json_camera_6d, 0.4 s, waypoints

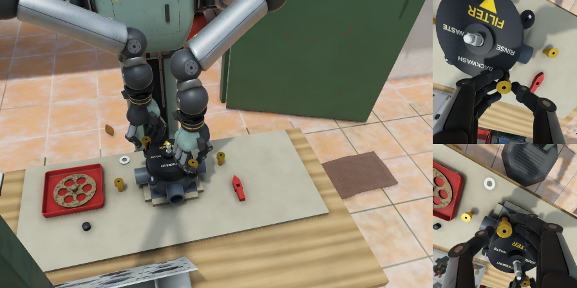R -211 -17 1062, -5 68 73, 70 -50 51, 37, tips 0 -28 145, 23 26 147, 0 27 147, -23 26 147. L -66 50 1009, -4 68 74, 86 -35 36, 22, tips 0 19 145, 23 -12 145, 0 -21 147, -23 -12 145. Base. Camera 930, 4 -68 -73
{"right": {"position": [-0.211, -0.017, 1.062], "rotation": [-0.711, -0.542, 0.447, 0.701, -0.499, 0.510], "gripper": 0.037, "thumb": [0.000, -0.028, 0.145], "index": [0.023, 0.026, 0.147], "middle": [0.000, 0.027, 0.147], "ring": [-0.023, 0.026, 0.147]}, "left": {"position": [-0.066, 0.050, 1.009], "rotation": [-0.505, -0.647, 0.571, 0.862, -0.351, 0.365], "gripper": 0.022, "thumb": [0.000, 0.019, 0.145], "index": [0.023, -0.012, 0.145], "middle": [0.000, -0.021, 0.147], "ring": [-0.023, -0.012, 0.145]}, "base": [0.000, 0.000, 0.000]}

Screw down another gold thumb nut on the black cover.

{"right": {"position": [-0.211, -0.017, 1.061], "rotation": [-0.983, 0.097, -0.159, -0.179, -0.729, 0.661], "gripper": 0.037, "thumb": [0.000, -0.028, 0.145], "index": [0.023, 0.026, 0.146], "middle": [0.000, 0.028, 0.147], "ring": [-0.023, 0.026, 0.146]}, "left": {"position": [-0.066, 0.051, 1.006], "rotation": [0.418, -0.653, 0.632, 0.908, 0.328, -0.262], "gripper": 0.007, "thumb": [0.000, 0.017, 0.144], "index": [0.023, -0.015, 0.146], "middle": [0.000, -0.017, 0.145], "ring": [-0.023, -0.016, 0.146]}, "base": [-0.001, 0.000, 0.000]}
